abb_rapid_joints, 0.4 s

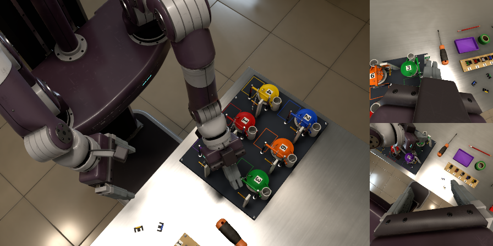R joints 9 -11 1 145 36 34 98, 324 -159 301, 33 28 -90, 69 -73 3, 94. L joints -21 35 16 120 0 -36 -1, 500 17 132, 66 -25 -71, -36 -93 -1, 3. Torso joints 756. Base. Camera 616 -226 1121, -30 27 -92, 76 65 -6
T_ROB_R: MoveAbsJ [9.4,-11.4,1.1,144.8,36.5,33.5,98.2], vmax, fine, tool0;
T_ROB_R: g_MoveTo 94.0;
T_ROB_L: MoveAbsJ [-21.4,34.9,16.3,119.6,0.4,-35.8,-0.6], vmax, fine, tool0;
T_ROB_L: g_MoveTo 2.9;
Set_torso [756.5];
Set_base [0.0,0.0,0.0];

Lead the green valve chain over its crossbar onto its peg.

T_ROB_R: MoveAbsJ [9.5,-11.4,1.1,144.8,36.5,33.5,98.1], vmax, fine, tool0;
T_ROB_L: MoveAbsJ [-22.2,36.4,17.8,119.7,0.8,-38.8,-0.6], vmax, fine, tool0;
T_ROB_L: g_MoveTo 0.1;
Set_base [0.0,-0.1,0.0];
